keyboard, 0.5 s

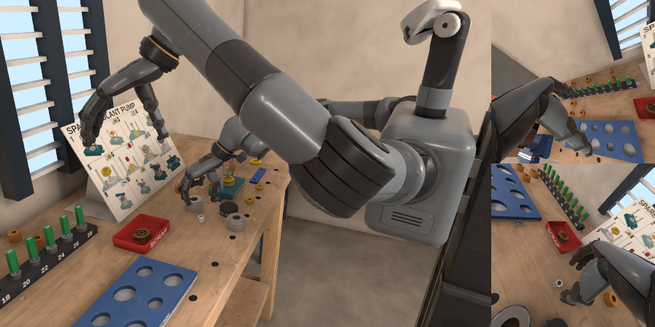R -104 514 900, 1 100 0, -98 1 -19, 54, tips 17 11 124, 27 82 125, 6 82 125, -13 40 66. L -196 216 599, 0 100 0, 98 0 19, 96, tips 17 13 122, 29 -106 123, 6 -107 125, -18 -107 121. Base. Camera 588, 2 41 91, 100 -5 0

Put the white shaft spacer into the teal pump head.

R> a1 f27 s2
